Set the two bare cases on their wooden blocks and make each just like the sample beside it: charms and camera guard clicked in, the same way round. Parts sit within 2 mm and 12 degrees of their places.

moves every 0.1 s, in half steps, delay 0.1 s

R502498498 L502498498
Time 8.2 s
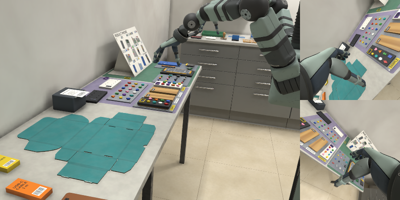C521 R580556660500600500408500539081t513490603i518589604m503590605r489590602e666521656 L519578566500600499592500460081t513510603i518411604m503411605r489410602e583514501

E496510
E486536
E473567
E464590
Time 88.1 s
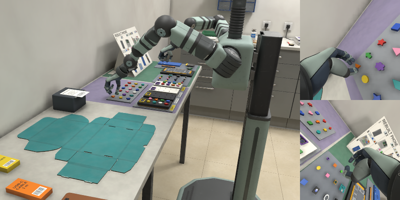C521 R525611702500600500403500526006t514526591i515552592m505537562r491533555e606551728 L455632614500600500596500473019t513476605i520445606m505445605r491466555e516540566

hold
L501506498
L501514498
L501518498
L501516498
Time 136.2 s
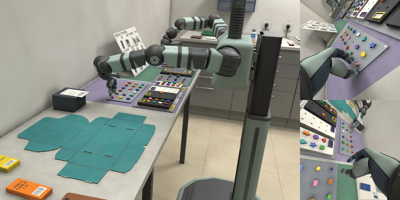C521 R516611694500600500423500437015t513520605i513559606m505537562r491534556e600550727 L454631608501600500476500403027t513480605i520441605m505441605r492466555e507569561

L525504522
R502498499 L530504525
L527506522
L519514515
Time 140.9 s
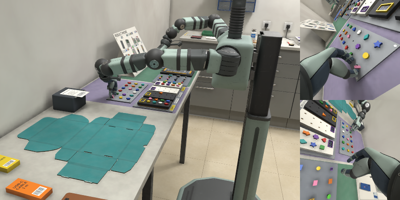C521 R516611694500600500423500437015t513520605i513559606m505537562r491534556e600550727 L454635615500600500476500403027t512481605i520441605m505441605r492466555e508574565

L507492504
L507494504
L507494504e504510505
L507494504
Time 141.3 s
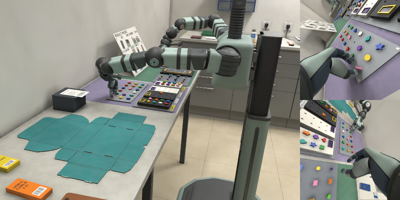C521 R516611694500600500423500437015t513520605i513559606m505537562r491534556e600550727 L454634616500600500476500403027t512481605i520441605m505441605r492466555e508573566

L508496506
L510496506
L506496500
L502494493
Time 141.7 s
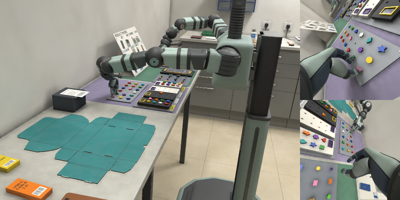C521 R516611694500600500423500437015t513520605i513559606m505537562r491534556e600550727 L455633618500600500476500403027t512481605i520441605m505441605r492466555e508573566

L498498486
L497500480
L500500484
hold
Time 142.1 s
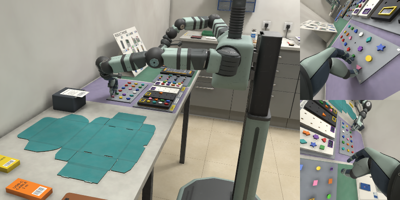C521 R516611694500600500423500437015t513520605i513559606m505537562r491534556e600550727 L454633615500600500476500403027t512481605i520441605m505441605r492466555e508574565

hold
hold
hold
L505502495500512500500t500496500i500503500m500504500
L506506492500522500500t501494499i499502500m500503499
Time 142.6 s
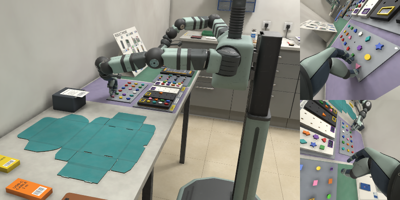C521 R516611694500600500423500437015t513520605i513559606m505537562r491534556e600550727 L454633615500600500476500403027t512481605i520441605m505441605r492466555e508574565

L506512492500518500500t502481495i499509498m500509497r500500498
L507514494500510500500t500499500i500501500m500501500r500501500
L507508496500506500500t500492498i499504499m500504499r500500499
L506502498500502500500t499508502i500497501m500497501r500500501
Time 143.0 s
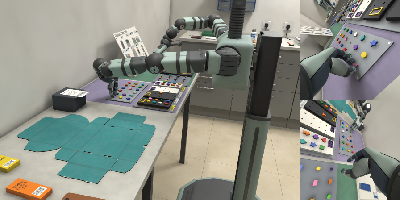C521 R516611694500600500423500437015t513520605i513559606m505537562r491534556e600550727 L454636614500600500464500407009t514469602i520447604m505447604r492466554e508580566

Lm500498501r500500501
L505498496t499507502
hold
hold
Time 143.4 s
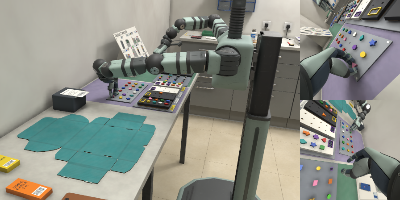C521 R516611694500600500423500437015t513520605i513559606m505537562r491534556e600550727 L454636614500600500463500407019t512476604i520444605m505445605r492466555e508580566

hold
L504500499t500495500i500503500m500503500
L504502499t500493500i500504500m500505500
Lt500493500i500505500
Li500505500m500505500
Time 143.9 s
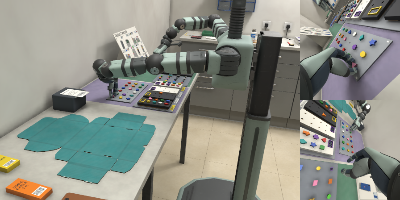C521 R516611694500600500423500437015t513520605i513559606m505537562r491534556e600550727 L454636614500600500463500407013t512473605i520447605m505448605r492466555e508581567

Lt501497499i500501500m500501500
Lt501493498i500502499m500502499r500500498
hold
Lt501493498i500503499m500502499r500500497
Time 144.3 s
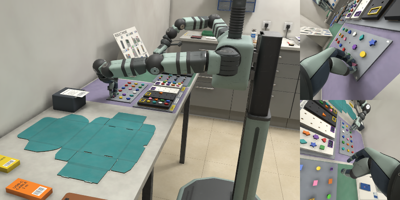C521 R516611694500600500423500437015t513520605i513559606m505537562r491534556e600550727 L454637614500600500463500407008t512470605i520449605m505450605r492466555e508581567

Lt500495498m500502499
Lr500500498
L504498499i499503499r500500498
L504486499
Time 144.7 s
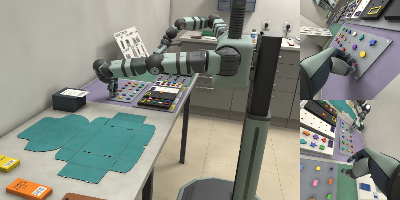C521 R516611694500600500423500437015t513520605i513559606m505537562r491534556e600550727 L454637614500600500463500407006t512469604i520449605m505451604r492466552e508581567

L508472500
L519458501501502502500t501495499r500499499
L537452504501506502500
L561468512500510500500
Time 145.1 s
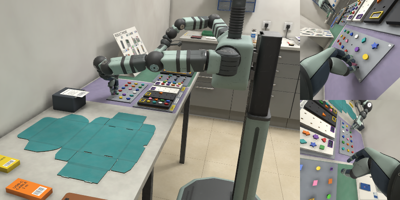C521 R516611694500600500423500437015t513520605i513559606m505537562r491534556e600550727 L456632615500600500463500407006t512469604i520450605m505451604r492466551e508576566

L584488518499514498500e516410527
L597498519499514498500
L600498518500514500500
L602500517500514500500
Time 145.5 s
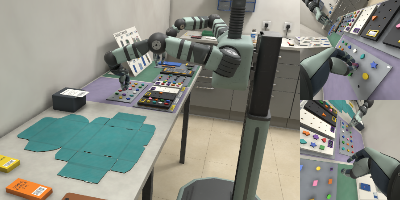C521 R516611694500600500423500437015t513520605i513559606m505537562r491534556e600550727 L474627619500600500453499411006t512469604i520449605m505451604r492465550e514550576

L602502517499514498500e546438554
L602502515499516498500e545448541
L600500516499516498500e545454535
L601500520499514498500e541456522
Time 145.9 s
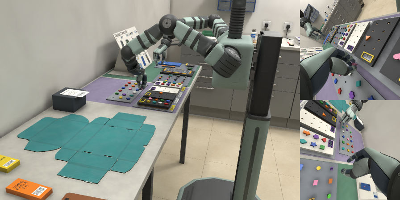C521 R516611694500600500423500437015t513520605i513559606m505537562r491534556e600550727 L496627623499600500444499417006t512469604i520449605m505451604r492465550e525536587

R501498498 L599498520500514500500e536458509
L600498518500516500500e534460501
L600498518499516498500e528466496
L597498519499516498500e523472492
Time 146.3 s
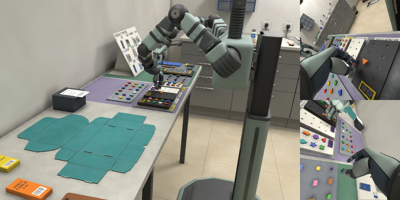C521 R516611694500600500423500437015t513520605i513559606m505537562r491534556e599550727 L515627627499600499436499423006t512469604i520449605m505451604r492465550e532529588

L592498518500514500500e515476487
L570506512502510499500e501490487
L539518506502506499500e485508492
L517518501e484514496
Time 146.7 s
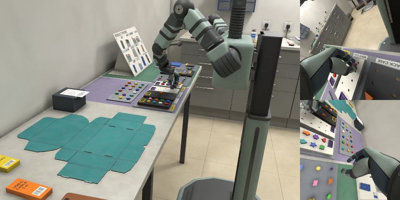C521 R516611694500600500423500437015t513520605i513559606m505537562r491534556e599550727 L534628631500600500428500430006t512469604i520449605m505451604r492465550e536523586

L506508500e492508500
Le496504501
hold
hold
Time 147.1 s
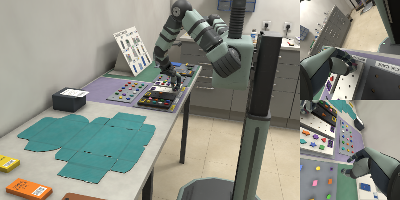C521 R516611694500600500423500437015t513520605i513559606m505537562r491534556e599550727 L536631632500600500428500431006t512469604i520449605m505451604r492465550e534525585

hold
hold
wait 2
L499500498
L497500497
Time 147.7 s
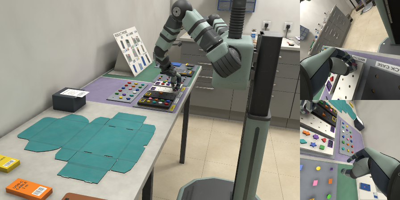C521 R516611694500600500423500437015t513520605i513559606m505537562r491534556e599550727 L536630632500600500428500431006t512469604i520449605m505451604r492465550e534525585

hold
L501498498
Lt500496499i499504499r500500499
hold
hold
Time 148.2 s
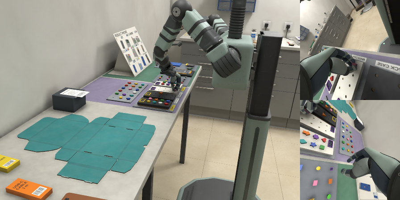C521 R516611694500600500423500437015t513520605i513559606m505537562r491534556e599550727 L535630632500600500428500431006t512469604i520449605m505451604r492465550e534525585

L500500494
hold
L501500496
L501502498
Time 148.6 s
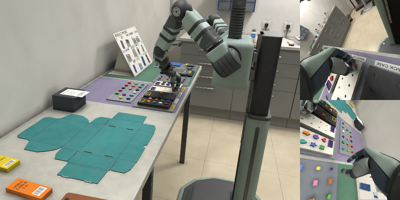C521 R516611694500600500423500437015t513520605i513559606m505537562r491534556e599550727 L535631631500600500428500431006t512469604i520450605m505451604r492465549e534525585

hold
L501502498
L501502498
L501502498
